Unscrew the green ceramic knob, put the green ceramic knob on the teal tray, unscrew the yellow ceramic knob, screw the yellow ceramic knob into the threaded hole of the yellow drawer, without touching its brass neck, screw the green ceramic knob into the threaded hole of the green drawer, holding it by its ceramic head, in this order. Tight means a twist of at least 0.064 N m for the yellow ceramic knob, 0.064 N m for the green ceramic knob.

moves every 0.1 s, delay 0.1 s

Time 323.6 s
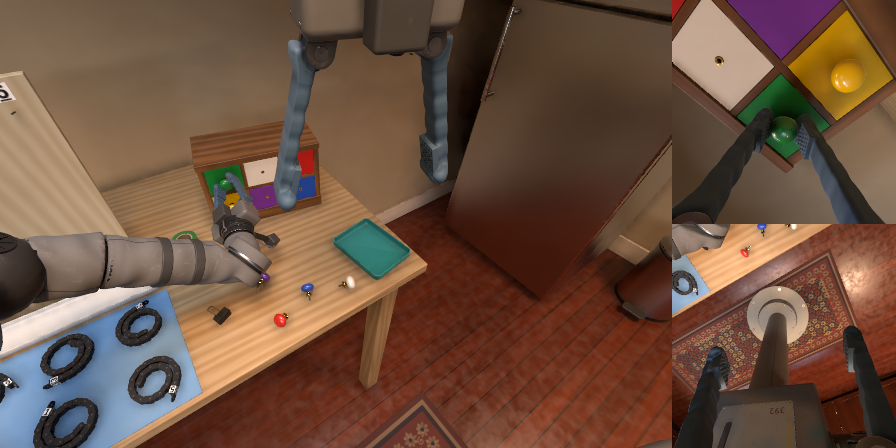C544 R507546307500600500596500527124e587503317 L434619407464499593425560472034e405572302

L501500500501500496500
L501500500508500478500
L501501499516500458500
L500501499521500444500
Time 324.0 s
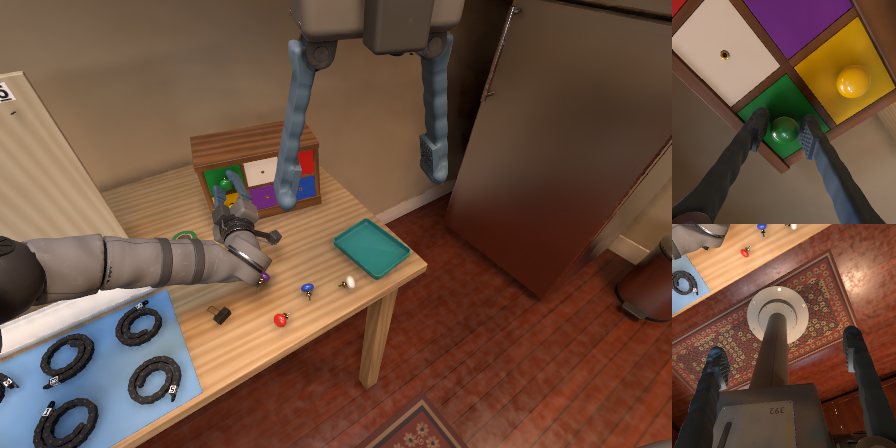C544 R507546307500600500596500526124e587503317 L435619407464500593435572475034e405573301

L499500499523500440500
L499500500524500439500
L499500500524500439500e495528486
L500500500524500439500e497527486
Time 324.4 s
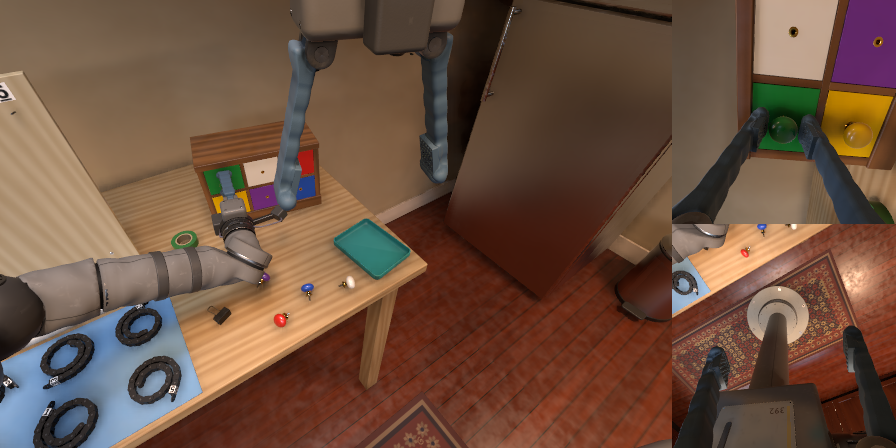C544 R507546307500600500596500527124e587503317 L435619407463501593514599504034e401586295

L500500500524500439500e498526486
L500500500524500438500e499528485
L500500500524500438500e501528484
L500500499524500439500e503528484
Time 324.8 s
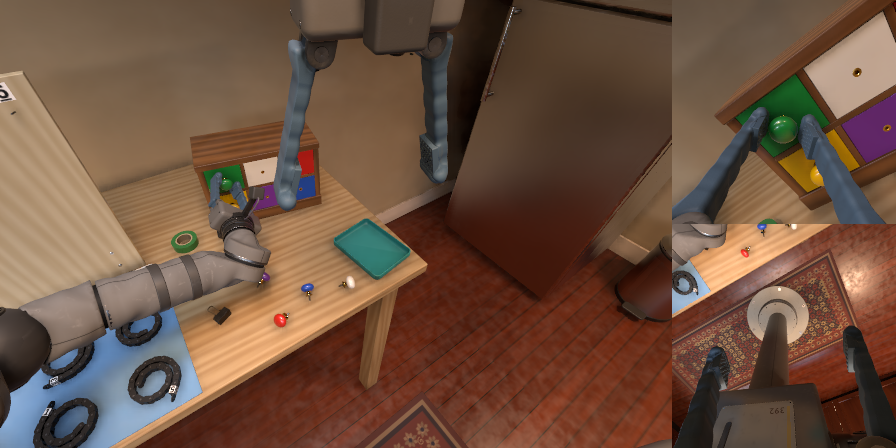C544 R507546307500600500596500527124e587503317 L435619407464502593578555529034e401596289

L500500499524500439500e505527484
L500500500524500439500e507527484
L500500500524500439500e509526484
L500500500524500439500e511526484
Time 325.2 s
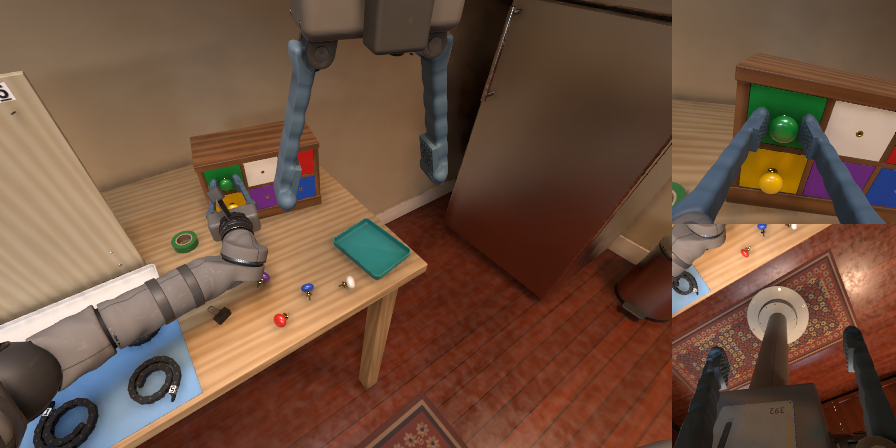C544 R507546307500600500596500527124e587503317 L435619407465502594591476534034e403606284

L500500499524500439500e512525484
L500500499524500438500e514525485
L500500499524500438500e517524485
L500500500524499438500e519523485
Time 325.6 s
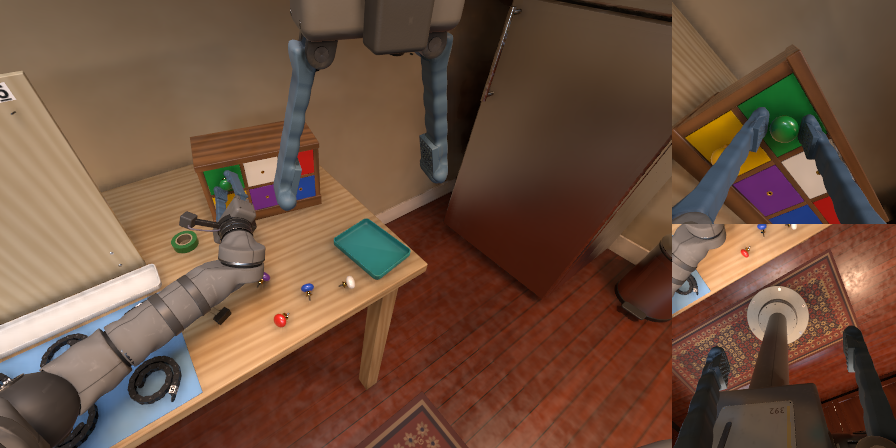C544 R507546307500600500596500527124e587503317 L435619407466501594553418520034e406613279

L500500500523499439500
L500500500524500439500
L500500499524500439500
L500501499524500439500e525519487
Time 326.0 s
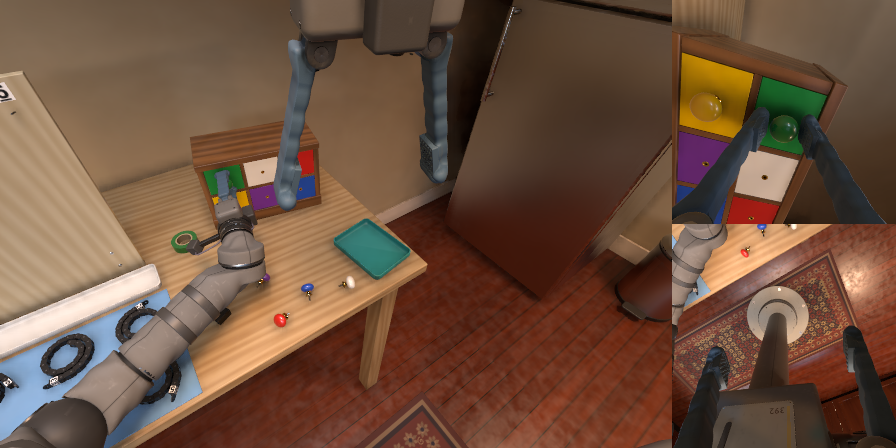C544 R507546307500600500596500527124e587503317 L435619407466500594479403492034e413621274

L500500499522500442500e524515489
L500500500515500460500
L500500500508500480500
hold
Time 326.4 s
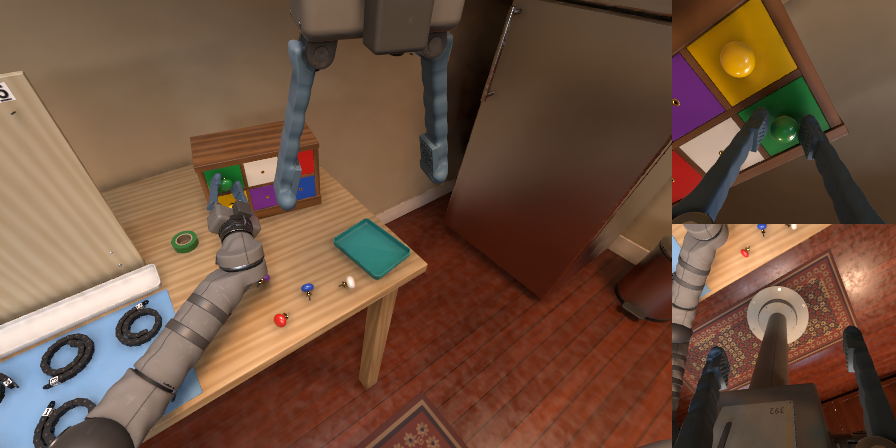C544 R507546307500600500596500527124e587503317 L435619406466499594426438473034e422627270

L500500500501500500485
hold
hold
hold
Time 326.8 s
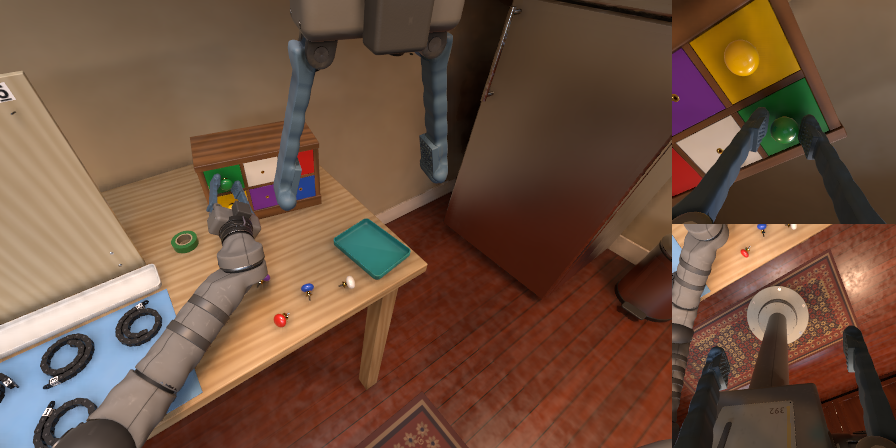C544 R507546307500600500596500527124e587503317 L435619406466499594425440472032e422627270

hold
hold
L500500500499500500493
L500500500499500500504
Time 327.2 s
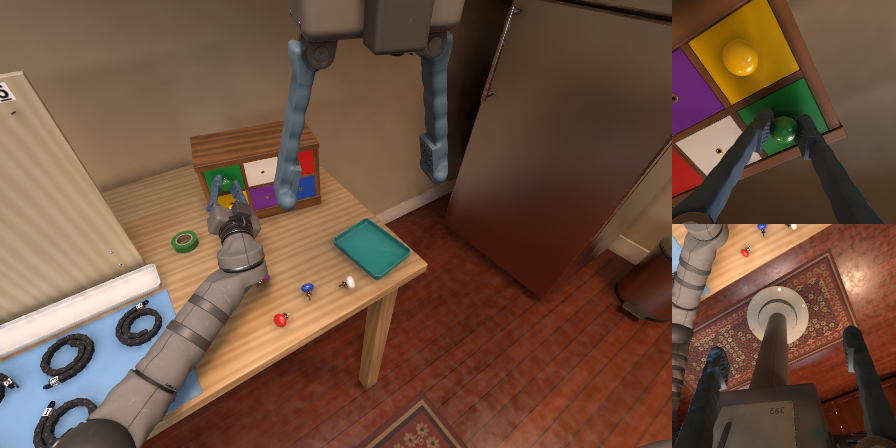C544 R507546307500600500596500527124e587503317 L435619406466499594426439472024e422627270

hold
hold
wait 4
L501500501492500521500
L500500501484500542500
